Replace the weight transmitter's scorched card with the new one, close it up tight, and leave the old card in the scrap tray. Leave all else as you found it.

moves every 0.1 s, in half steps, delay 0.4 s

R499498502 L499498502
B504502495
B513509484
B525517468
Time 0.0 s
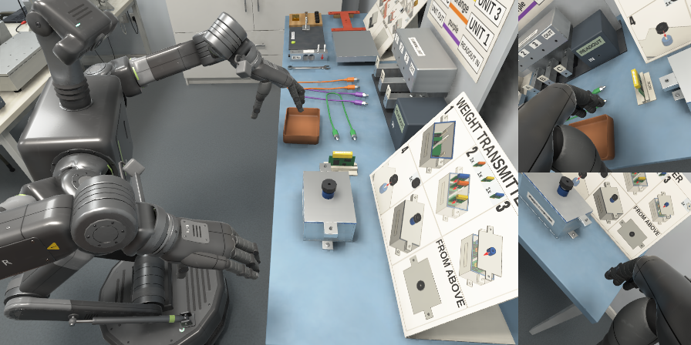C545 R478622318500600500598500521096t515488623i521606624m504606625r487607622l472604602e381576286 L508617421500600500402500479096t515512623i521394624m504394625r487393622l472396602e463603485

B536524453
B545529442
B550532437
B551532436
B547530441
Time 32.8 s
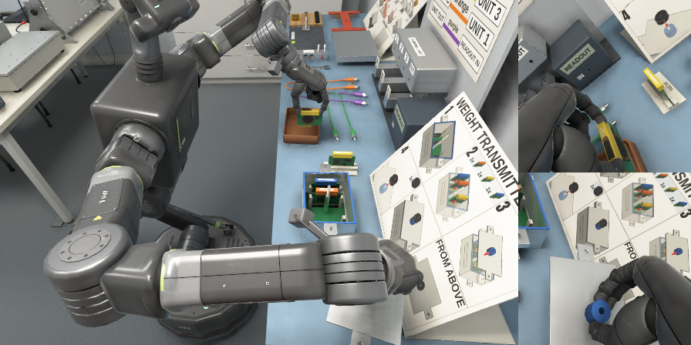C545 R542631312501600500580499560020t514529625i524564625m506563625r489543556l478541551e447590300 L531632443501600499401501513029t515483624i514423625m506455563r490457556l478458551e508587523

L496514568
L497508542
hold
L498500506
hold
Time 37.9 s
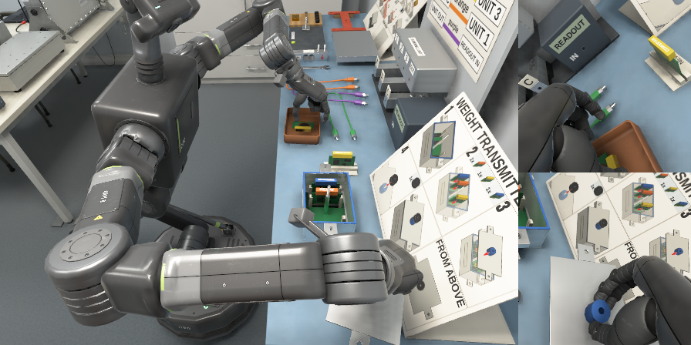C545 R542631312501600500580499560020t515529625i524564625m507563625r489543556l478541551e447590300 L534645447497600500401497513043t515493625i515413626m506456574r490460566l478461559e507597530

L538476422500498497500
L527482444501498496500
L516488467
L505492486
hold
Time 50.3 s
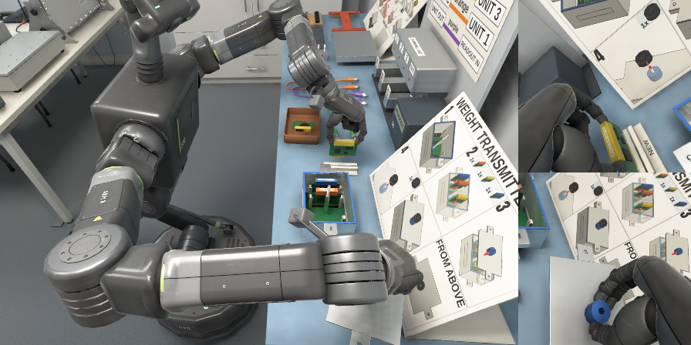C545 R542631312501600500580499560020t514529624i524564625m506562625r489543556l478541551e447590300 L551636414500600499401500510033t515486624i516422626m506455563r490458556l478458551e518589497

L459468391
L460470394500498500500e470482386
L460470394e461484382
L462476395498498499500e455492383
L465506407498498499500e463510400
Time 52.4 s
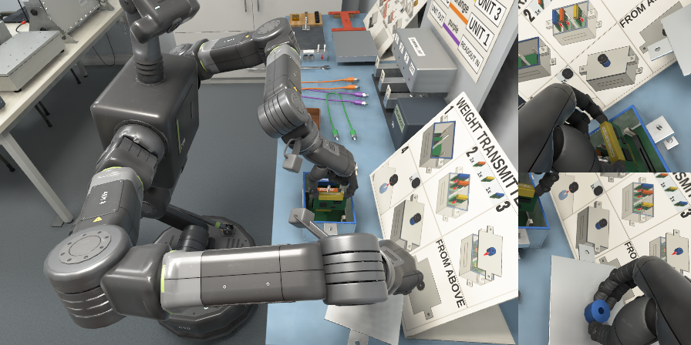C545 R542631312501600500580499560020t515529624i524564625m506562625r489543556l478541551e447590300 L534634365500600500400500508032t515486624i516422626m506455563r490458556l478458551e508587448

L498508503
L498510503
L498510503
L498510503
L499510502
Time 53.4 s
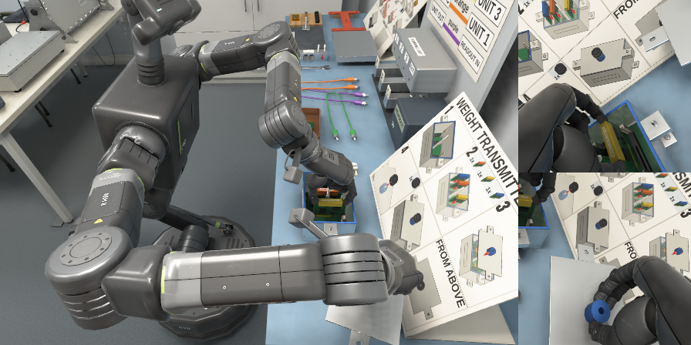C545 R542631312501600500580499560020t515529624i524564625m506562625r489543556l478541551e447591300 L534640365500600502400500508032t515486624i516422626m506455563r490458556l478458551e508589447

L498510503
L498508503
L498510503
L496510502
L499508502
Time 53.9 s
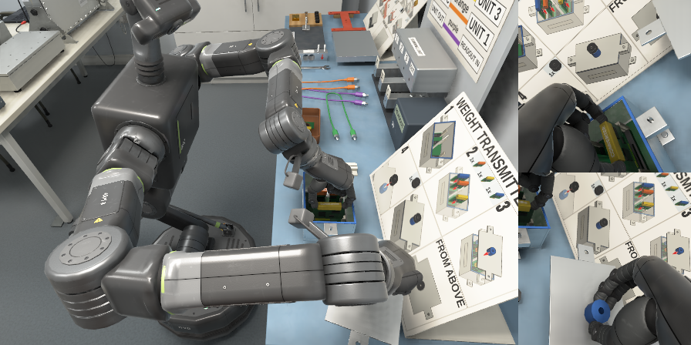C545 R542631312501600500580499560020t515529624i524564625m506562625r489543556l478541551e447590300 L534643365500600502400499508032t515486624i516422626m506455563r490458556l478458551e510593446

hold
L498500503
hold
hold
Lt501479496r500499500
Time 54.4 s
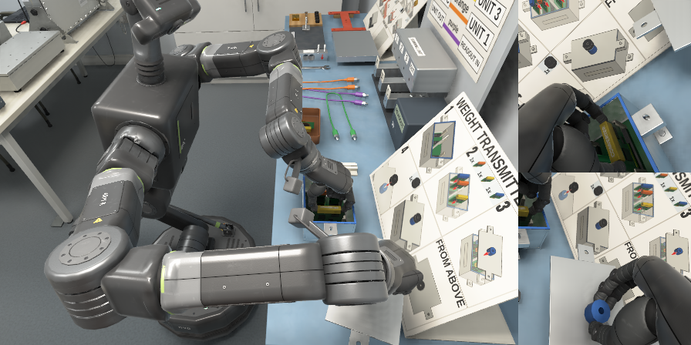C545 R542631312501600500580499560020t515529624i524564625m506562625r489543556l478541551e447590300 L534646365500600502400499508032t515486624i516422626m506455563r490458556l478458551e510594446

L498498503t502470493i503530492
L498502503t502469492i503531491
L499506502
L499508502
L498508503
L498508503
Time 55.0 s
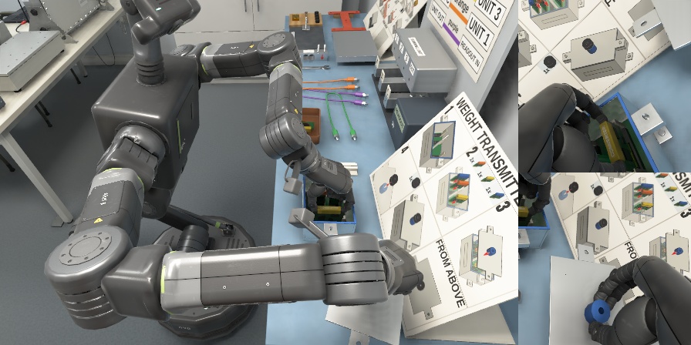C545 R542631312501600500580499560020t515529624i524564625m506562625r489543556l478541551e447590300 L534646365500600502400499508032t515486624i515421626m506455563r490457556l478458551e510594446

L498510503e503524495
L498512503e505530496
L498514503
L498516503
L498514503
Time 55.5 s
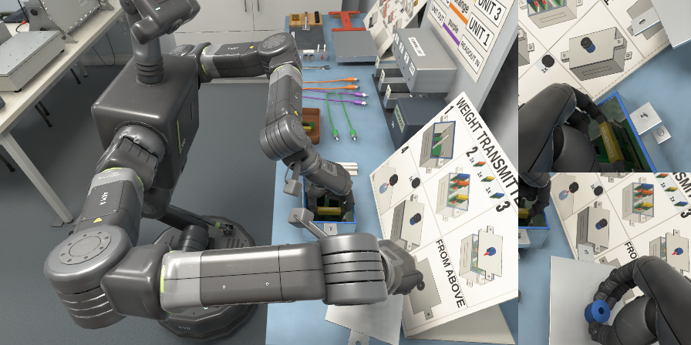C545 R542631312501600500580499560020t515529624i524564625m506562625r489543556l478541551e447590300 L534647365500600502400500508032t514486624i515422626m506455563r490457556l478458551e511595446

L498516503
L499498502500500500500
hold
hold
hold
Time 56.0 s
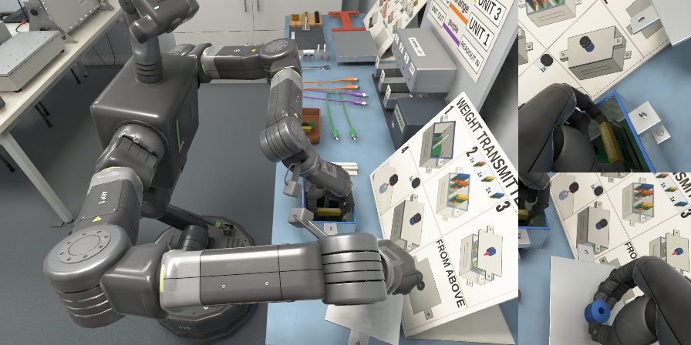C545 R542631312501600500580499560020t515529624i524564625m506562625r489543556l478541551e447590300 L534648365500600502400500508032t514486624i515422625m506455563r490457556l478458551e511599446

hold
hold
hold
Rt502518495 L497496505
L497494505
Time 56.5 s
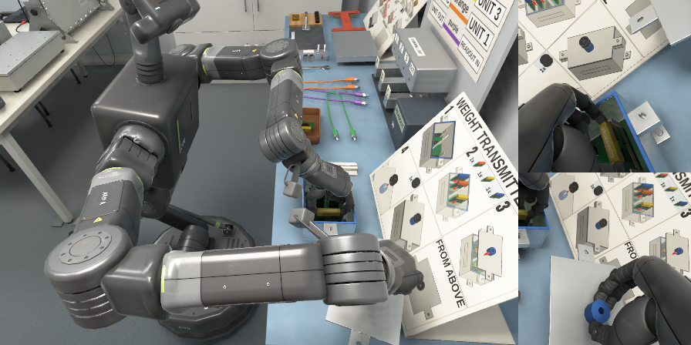C545 R542631312501600500580499560020t515529624i524564625m506562625r489543556l478541551e447590300 L534648365500600502400500508033t514486624i515422625m506455563r490457556l478458551e511599446

L498492503
L498490503
hold
L498496503
hold
hold
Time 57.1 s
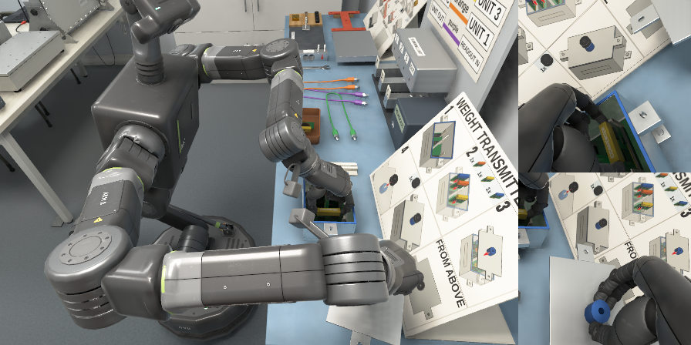C545 R542631312501600500580499560020t514529624i524564625m506562625r489543556l478541551e447590300 L534648365500600502400500508033t514486624i515422625m506455563r490457556l478458551e511598447

hold
hold
hold
Lt502472494i503528493
Lt501487498i501513498
Lt500501500i500499500
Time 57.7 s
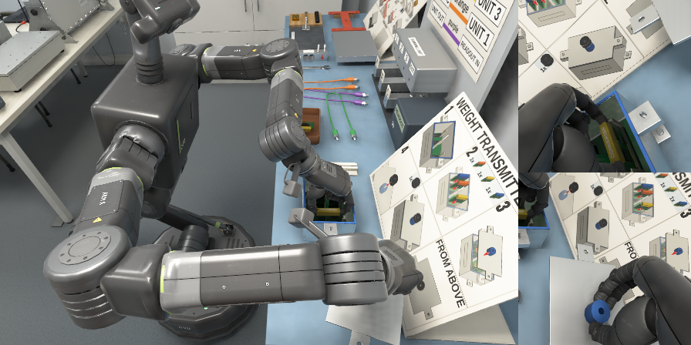C545 R542631312501600500580499560020t514529624i524564625m506562625r489543556l478541551e447590300 L534648365500600502400500508032t515486624i515422625m506455563r490457556l478458551e512598447

hold
Lt500502500i500498500
Lt500502500i500497500
Lt500504500i500496500
Lt500507500i500493500m500501505r500501502l501502502
Lt500505500i500495500m500502507r500502506l500501503
Lt500502500m500502507r500501504l500502506
Lm500500506
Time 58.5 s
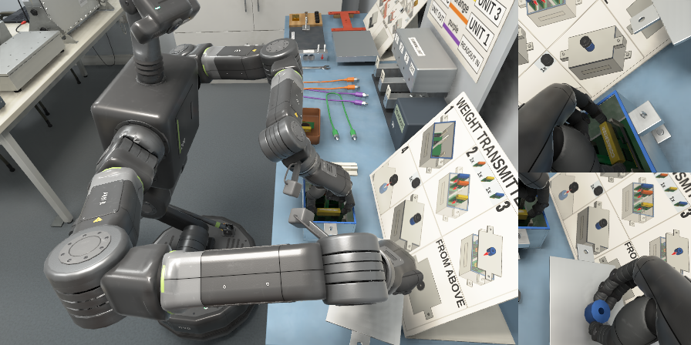C545 R542631312501600500580499560020t514529624i524564625m506562625r489543556l478541551e447590300 L534648365500600502400500508037t515489624i515419625m506455563r490457556l478458551e511599447

Lt500499500m500499504r500500502l500500503
Lm500499503l501500502
L498480503r500500502
L498454503r500500502
L498432503r500500502l500500501
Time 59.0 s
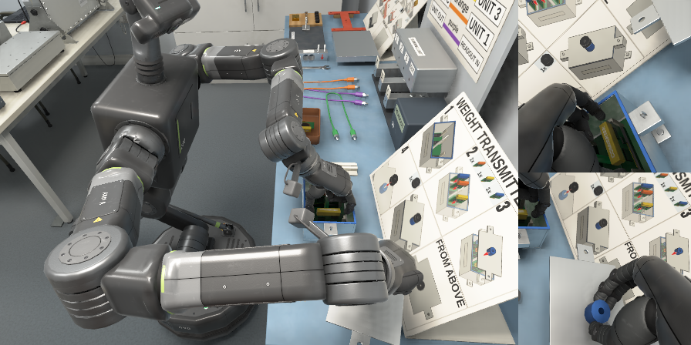C545 R542631312501600500580499560020t514529624i524564625m506562625r489543556l478541551e447590300 L534648365500600502400500508043t515494624i515414626m506457572r490459561l478461557e511599447

L497426508r500500502
R494492523500498500500 L494434525500502500500e494452515
R493488549500494500500 L493448549500506500500r500501501e503448544
R490484581500490500500 L489462578500512500500r500501501e519458577
R490480605500486500500 L485472605499516502500e531476602
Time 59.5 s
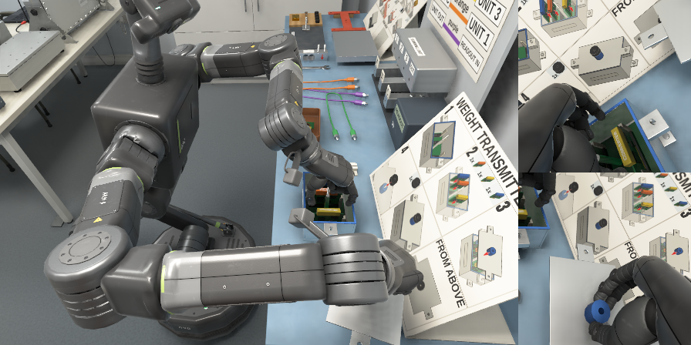C545 R542631312501600500580499560020t514529624i524564625m506562625r489543556l478541551e447590300 L534639365500600502400500508043t515493624i515414626m506456574r490459564l478461559e511595447

R485482619500484500500t504518495m499495498 L482480619499518502500e533490621
R486480620501484498500 L483480622499518502500e525496625
R483482618503484500500 L481482621499518502500e516502624
R486482614503484500500 L481482621500518503500e505502626
R486480614501484498500 L480482618502518501500
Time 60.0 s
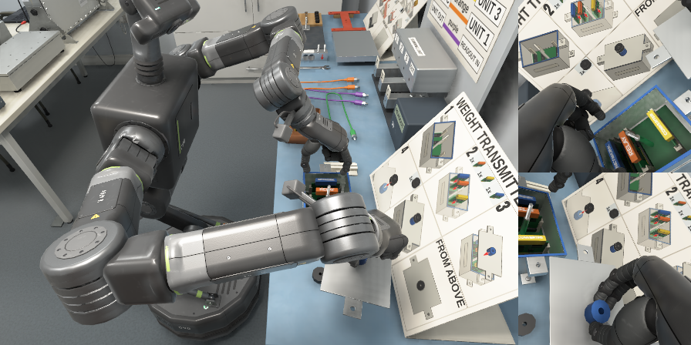C545 R540629328500600500575500566020t514529624i524564625m506562625r489543556l478541551e447588300 L532628382500600502401500516043t515493624i515414626m506456574r490460566l478461559e514585462

R485482612500484500500 L483480615500518500500
R486486593502486501500 L484486596499516502500
R492488567503488500500 L489488571499512502500
R496492541503490500500 L492494539502506501500
R495496528 L497496515
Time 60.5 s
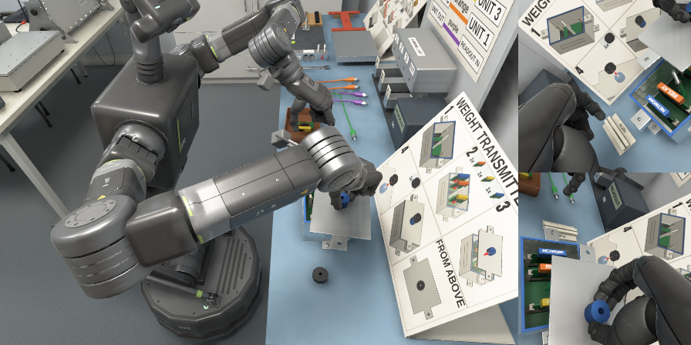C545 R537626357501600501566499575019t515528624i524564625m505562625r489543556l478541551e452581305 L528624411500600501405500532043t515493624i515414626m506456574r490460566l478461559e517585495

R495502521
R495506521
R496510519t502518495
R497514515 L498498503
R496516509
